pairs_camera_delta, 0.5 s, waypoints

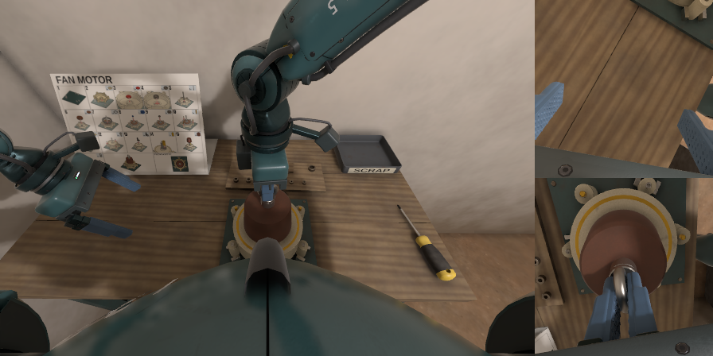R -1 25 374, 0 66 75, 9 75 -66, 9. L -290 61 413, 44 50 74, 28 71 -65, 110. Base. Head 0 49. Camera 491, 0 -66 -75

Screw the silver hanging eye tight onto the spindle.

R: position x=+0 y=-1 z=-1 rotation rx=-0.4 ry=-0.2 rz=-0.1 grip=+43 | L: position x=+0 y=+0 z=+0 rotation rx=+0.0 ry=-0.4 rz=+0.3 | base forward=+0 left=+0 turn_left=+0.0
